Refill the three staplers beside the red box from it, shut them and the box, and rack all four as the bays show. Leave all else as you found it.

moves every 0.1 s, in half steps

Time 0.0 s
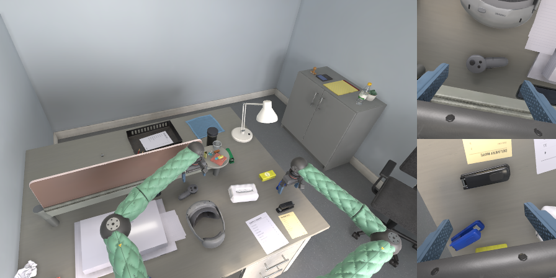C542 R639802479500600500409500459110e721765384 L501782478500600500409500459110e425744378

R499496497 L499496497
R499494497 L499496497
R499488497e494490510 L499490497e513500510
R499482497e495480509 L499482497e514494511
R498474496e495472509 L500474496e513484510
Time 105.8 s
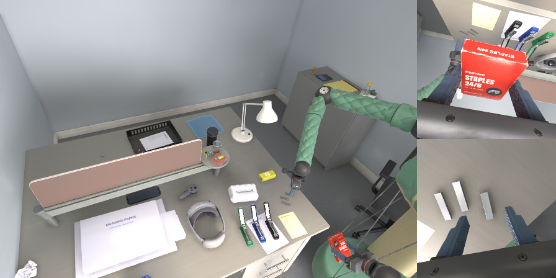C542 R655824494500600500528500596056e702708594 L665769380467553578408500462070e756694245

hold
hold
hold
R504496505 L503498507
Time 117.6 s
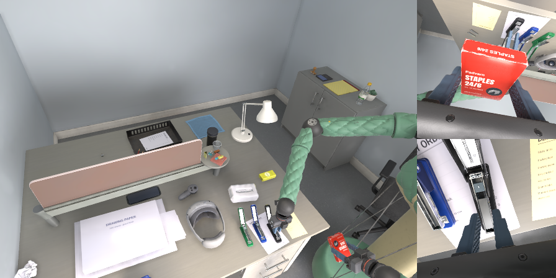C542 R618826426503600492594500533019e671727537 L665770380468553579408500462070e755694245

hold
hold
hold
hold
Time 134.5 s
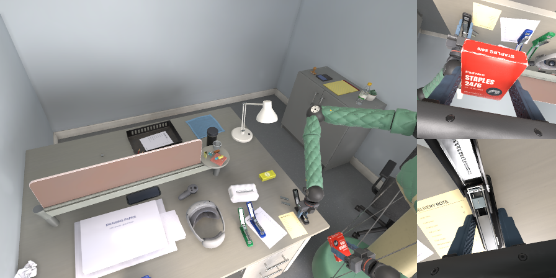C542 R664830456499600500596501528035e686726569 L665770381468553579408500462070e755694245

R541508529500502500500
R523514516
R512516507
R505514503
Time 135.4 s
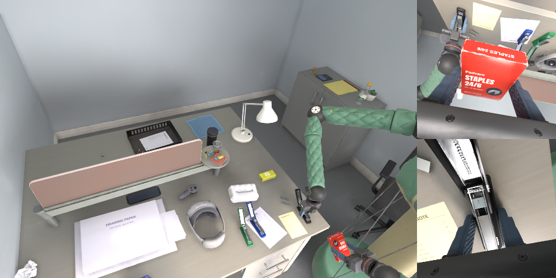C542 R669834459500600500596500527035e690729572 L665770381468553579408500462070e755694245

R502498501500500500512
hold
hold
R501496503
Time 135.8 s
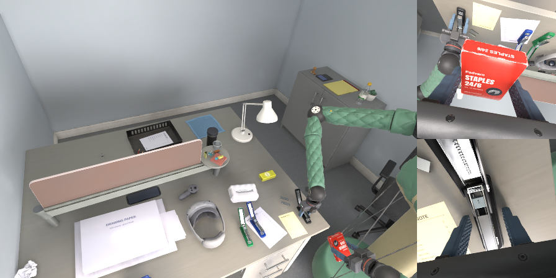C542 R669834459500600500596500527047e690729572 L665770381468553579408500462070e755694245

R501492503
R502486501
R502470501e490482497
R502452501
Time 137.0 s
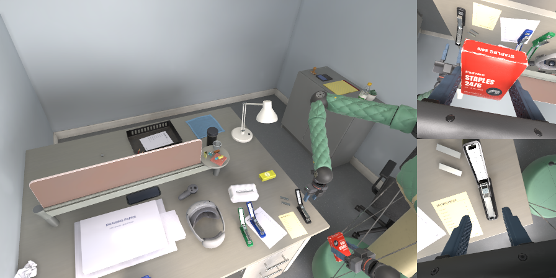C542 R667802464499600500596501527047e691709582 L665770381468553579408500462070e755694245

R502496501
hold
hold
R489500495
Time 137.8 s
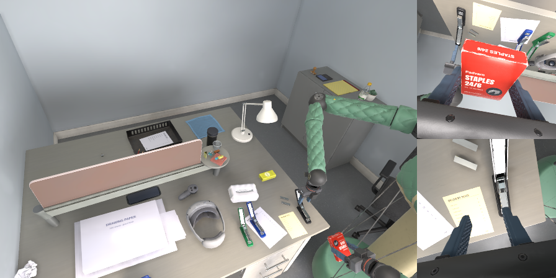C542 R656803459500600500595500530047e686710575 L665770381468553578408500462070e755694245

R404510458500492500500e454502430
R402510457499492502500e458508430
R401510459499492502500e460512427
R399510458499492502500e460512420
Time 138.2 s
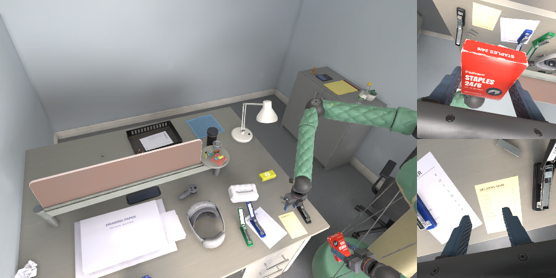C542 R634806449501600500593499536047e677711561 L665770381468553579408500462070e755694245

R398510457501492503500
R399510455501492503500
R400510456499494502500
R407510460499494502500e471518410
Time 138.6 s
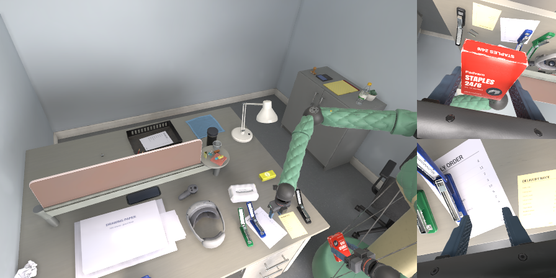C542 R611809439501600500591499541047e670713544 L665770381468553579408500462070e755694245

R416510465499494502500e474514412
R438506474499494502500
R464502485
R487500494
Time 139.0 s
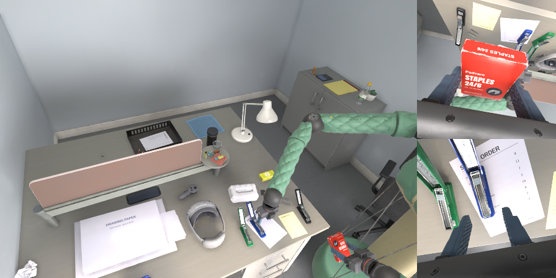C542 R597811433501600500589499545047e666715532 L665770381468553579408500462070e755694245

R497498501
hold
hold
R501512503
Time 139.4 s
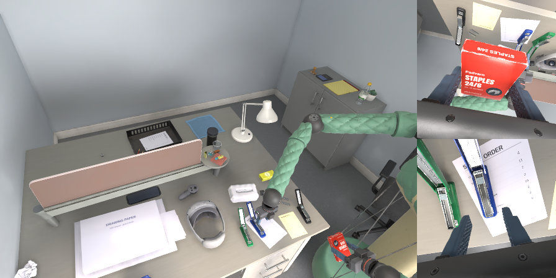C542 R596811433500600500590500545047e666715531 L665770381468553579408500462070e755694245

R500528504500498500500
R500550507
R499562506
R501564505e503540464
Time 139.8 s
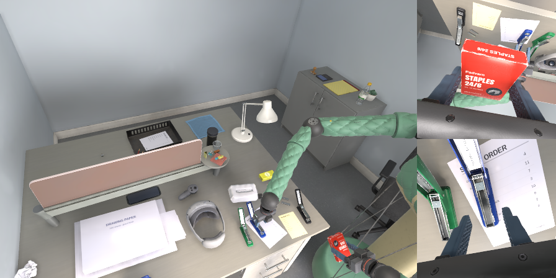C542 R596820433500600500589500545047e667721529 L665770381468553579408500462070e755694245

R500550504499498502500
R501542503
R503534502
R502522501
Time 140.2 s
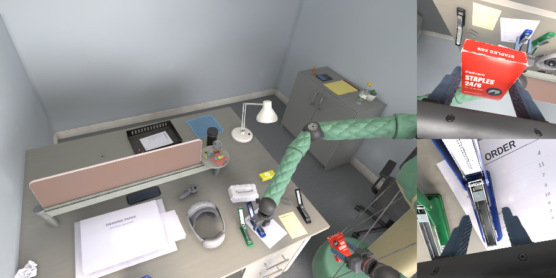C542 R596832434500600500589500546047e668726526 L665770381468553579408500462070e755694245

R502510501
R502502501
hold
R502496501502500501482
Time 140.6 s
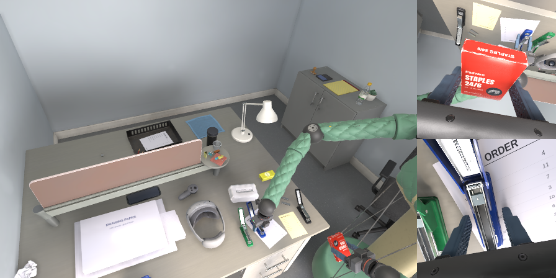C542 R595834434500600500589500546047e668728525 L665770381468553579408500462070e755694245

hold
R502496501500500500500
hold
hold
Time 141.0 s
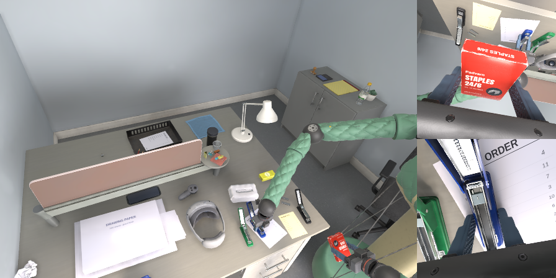C542 R595834434500600500589500546035e668728525 L665770381468553579408500462070e755694245

hold
R503492502
R503486502
R503476507500504500500
R508466514500508500500
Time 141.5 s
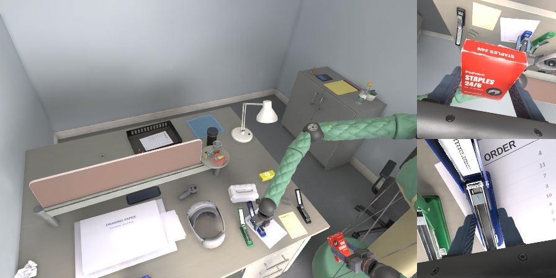C542 R596832434500600500589500545035e668726526 L665770381468553579408500462070e755694245

R517460534500520500500e501484529
R524460552500532500500e506482548
R529460567500540500500e514482562
R534460572500544500500e520484568
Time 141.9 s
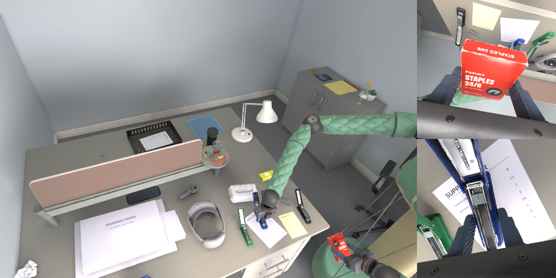C542 R599825442499600500596500529035e670721539 L665770381468553579408500462070e755694245

R536460576500548500500e523486570
R536462576498548499500e524486568
R534460575499546497500
R535460577501548498500
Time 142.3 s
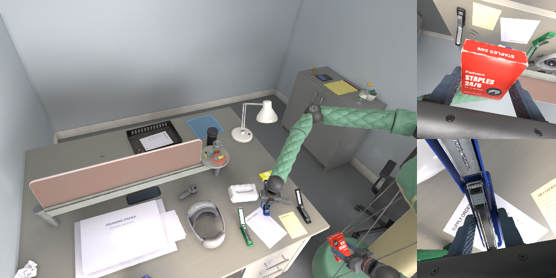C542 R607816460500600500599500489035e677716558 L665770381468553579408500462070e755694245

R536470576500548500500
R535478577500548500500
R538492577501548498500e535498554
R538506577501548498500e535502550
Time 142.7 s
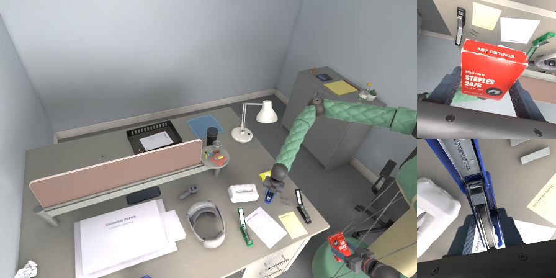C542 R615812476500600500589500454035e686714574 L665770381468553578408500462070e755694245

R534522575500546500500e537514543
R532536571500544500500e539522540
R532542571500542500500e538524535
R532546566500540500500e537524532
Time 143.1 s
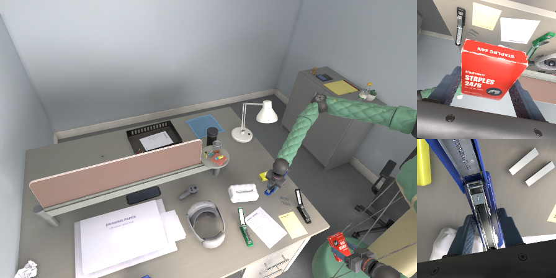C542 R622819492500600500568500427035e695717585 L665770381468553579408500462070e755694245

R531546565500540500500e534524528
R527544559500538500500e530522523
R521536543500528500500
R514532527500516500500
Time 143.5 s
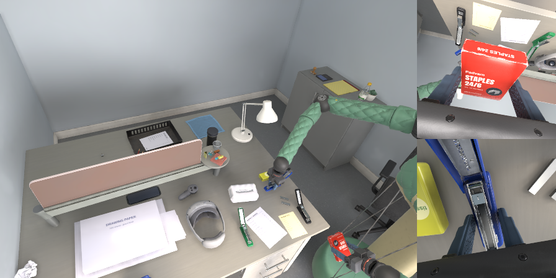C542 R627829504500600500546500411035e703721591 L665770381468553578408500462070e755694245

R506526513
R502516504
R503510499
hold
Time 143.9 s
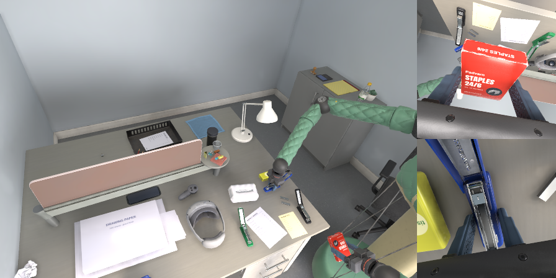C542 R628834506500600500544500410035e704724591 L665770381468553579408500462070e755694245

R502498501
hold
hold
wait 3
L502496501
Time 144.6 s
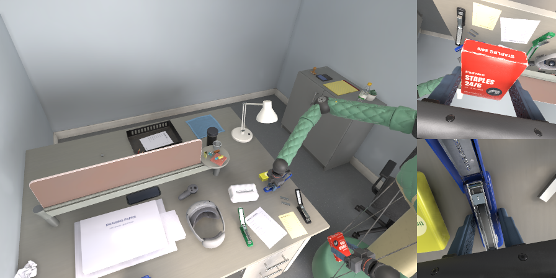C542 R628834506500600500544500410035e704724591 L665770381468553579408500462070e755694245

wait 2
L503498502
hold
R502498501500500500512
hold
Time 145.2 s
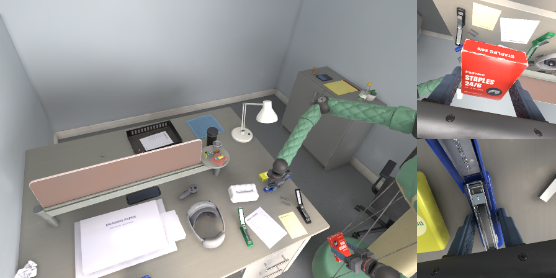C542 R628834505500600500544500410043e704724591 L665770381468553578408500462070e756694245

hold
hold
R503492502
R503484502
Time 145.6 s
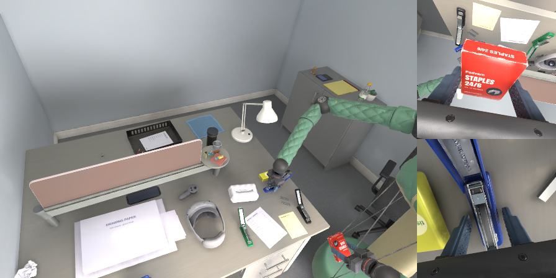C542 R628834505500600500544500410047e704723591 L665770381468553578408500462070e756694245

R502468501
R502448501
R505436499500506500500
R512434491500514500500e497478505
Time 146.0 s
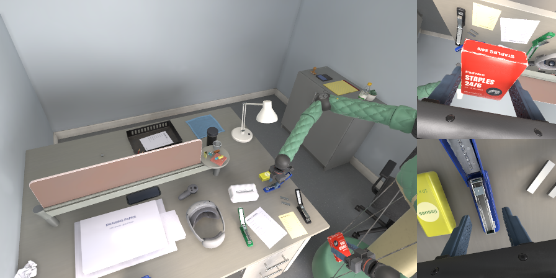C542 R628824505500600500542500409047e705720594 L665770381468553579408500462070e756694245

R524450475500532500509e494488499
R542472453498554499500e492506490
R555498440498568499500e492526483
R560522436500574500500
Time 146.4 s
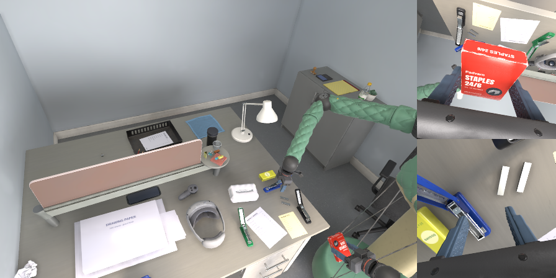C542 R638818494500600500500500400056e705719594 L665770381468553578408500462070e756694245

R551532447500564500500
R537528462500548500500
R521518480500528500500
R509508494
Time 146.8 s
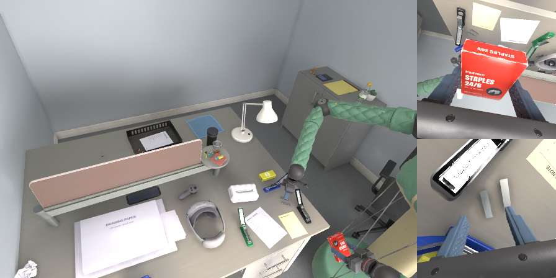C542 R644824487500600501471501404056e705728590 L665770381468553579408500462070e755694245

hold
hold
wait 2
R495510504499500502468
R487524506
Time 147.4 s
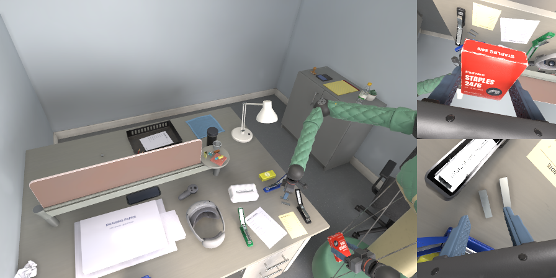C542 R643826487500600500470500405040e705728590 L665770381468553578408500462070e755694245

R484534507e488514481
R484534507
R490526505
R499516502
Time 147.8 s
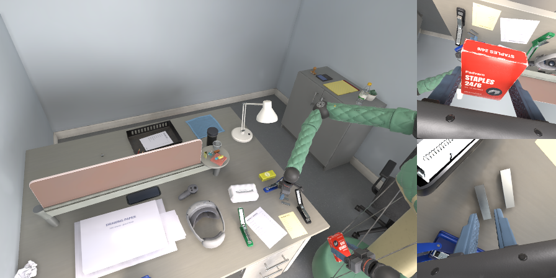C542 R640833488500600500470500405024e704731588 L665770381468553579408500462070e755694245

R502506501500500500500
R502502501
hold
hold
R501498503500500500485
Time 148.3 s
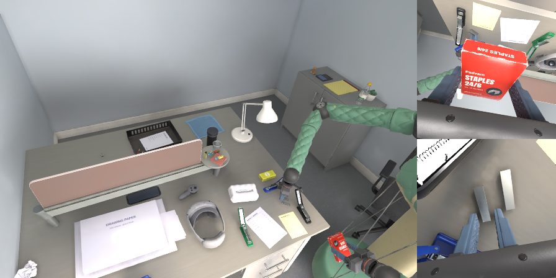C542 R640834488500600500470500405024e704732587 L665770381468553579408500462070e755694245

hold
hold
hold
hold
hold
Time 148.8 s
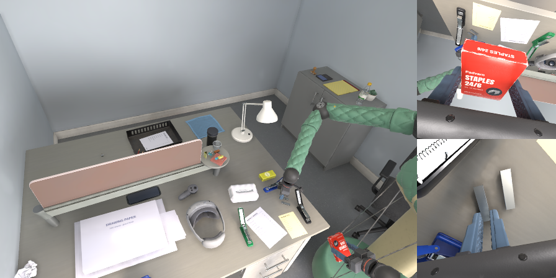C542 R640834488500600500470500405012e704732587 L665770381468553579408500462070e755694245

R502490501
R502478501500498500500
R498462503500488500500
R491450506500472500500
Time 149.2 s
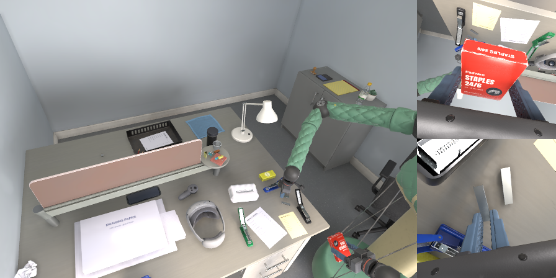C542 R639828489500600500477500403012e704729588 L665770381468553579408500462070e755694245

R482444510500452500500e483460501
R474442512500436500500e479456499
R472444511500432500500e479458496
R474450512500434500500e482464496
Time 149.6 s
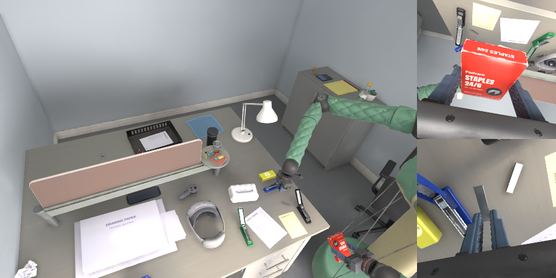C542 R634816491499600500523500403012e701720590 L665770381468553579408500462070e755694245

R481460512500450500500e486472496
R490474508500468500500
R497488505500484500500
hold
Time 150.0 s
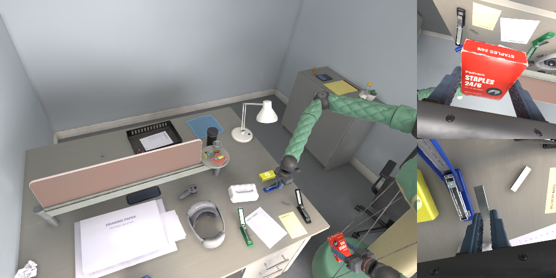C542 R631812492500600500543500410012e700715590 L665770381468553578408500462070e755694245

hold
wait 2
R494504510502500508500
R484510523503500518500
R474518538505502531500
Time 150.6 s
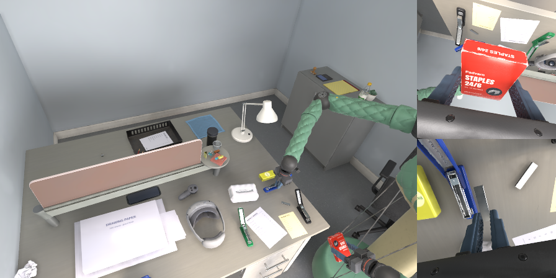C542 R629814494494600502543504410012e701715591 L665770381468553579408500462070e755694245

R468524546507502539500
R473526540506502536500
R481524531506502529500
R490520517504500516500
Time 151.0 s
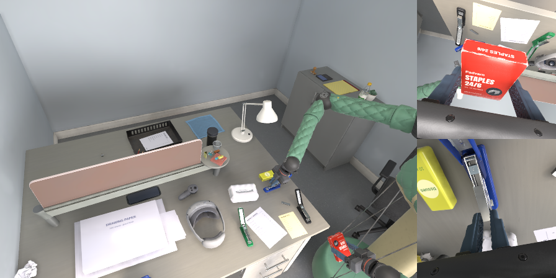C542 R623819502469595506539519410012e707719595 L665770381468553578408500462070e756694245

R496518507501500505500
R499512502
R502506501e491500492
R504502500497500501500
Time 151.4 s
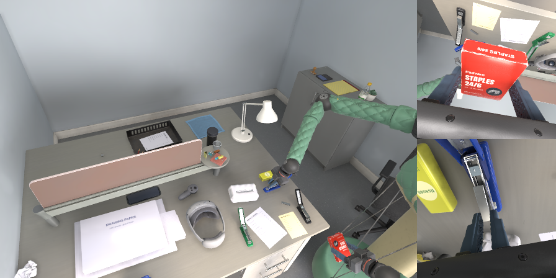C542 R622823503467594507538520410012e707720595 L665770381468553578408500462070e755694245

R504500498496498500500
R504500498493496496500
R503500499490496494500
R503500499485496493500
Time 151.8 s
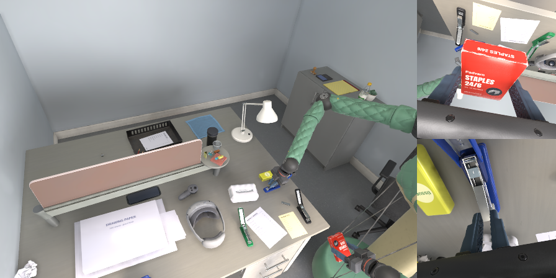C542 R623823502469595502541515410012e708720596 L665770381468553578408500462070e755694245

R502498501485496493500
R501498503488496493500
R502500501491498492500
R502502501494498491500
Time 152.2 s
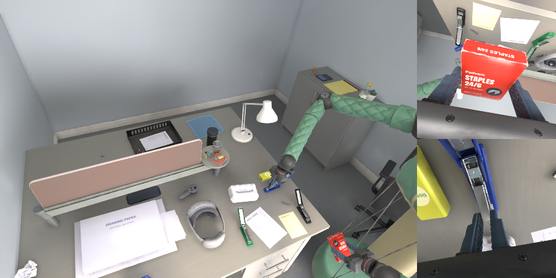C542 R623824502474596492543504410012e709719597 L665770381468553578408500462070e756694245

R502502501498498492500
R500502500501498491500
R500502500501500491500
R502502501502500489500
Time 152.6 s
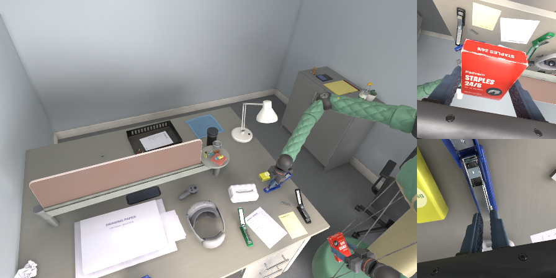C542 R622825502481598491544501410012e707719596 L665770381468553578408500462070e755694245

R502502501505500489500
R501502503506500490500
R502502501506500490500
R502500501504500493500
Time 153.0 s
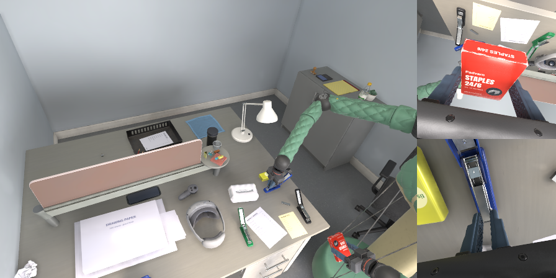C542 R622826502489599495544500410012e704719593 L665770381468553578408500462070e755694245

R501500503503500495510
R501500503500500496508
hold
hold
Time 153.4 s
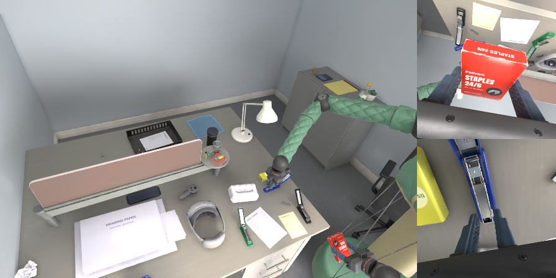C542 R622826502492600496544500410021e703719592 L665770381468553579408500462070e756694245

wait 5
R503498502
hold
hold
R502498501
hold
hold
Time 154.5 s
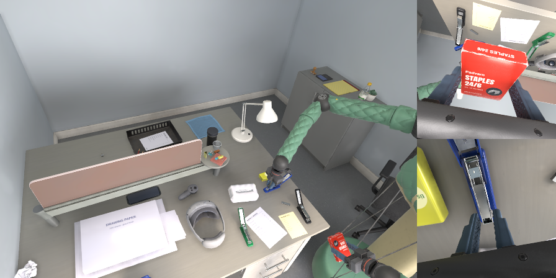C542 R622826502492600496544500410020e703719592 L665770381468553578408500462070e756694245

R502490501
R503480502e491490495
R507468497500504500500
R511458490500510500500
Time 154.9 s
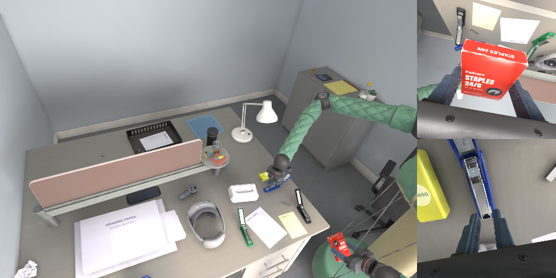C542 R623823502492600496543500410020e703717592 L665770381468553579408500462070e755694245

R528462473501526498500
R546476455500542496535
R558496439501554494500e480526471
R567512428501564491500e477534465
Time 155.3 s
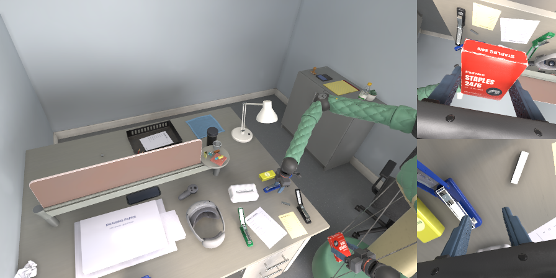C542 R633818490495600499510500400056e702718591 L665770381468553578408500462070e756694245

R565524427500564493500e479542461
R559528438499556495500
R545524453499542495500
R530514474499526497500
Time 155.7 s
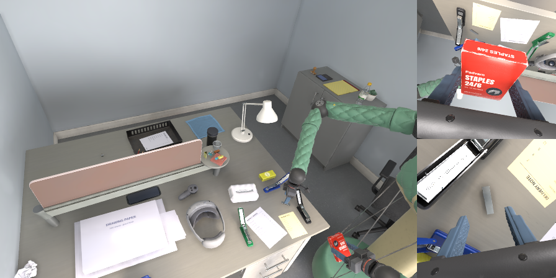C542 R643824479499600500475500403055e699727585 L665770381468553579408500462070e755694245

R513504489498512499500
hold
hold
R502496501
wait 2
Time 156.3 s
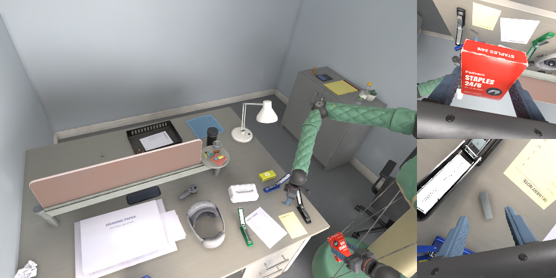C542 R645824477500600500470500405055e699728584 L665770381468553579408500462070e755694245

R493510503500500500468
R484524507
R481532507
R481534507
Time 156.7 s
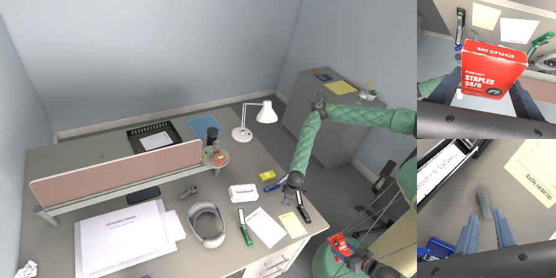C542 R642829478500600500470500405023e699730583 L665770381468553578408500462070e755694245

R488528504e488512481
R497516501
R502506501
R503504502
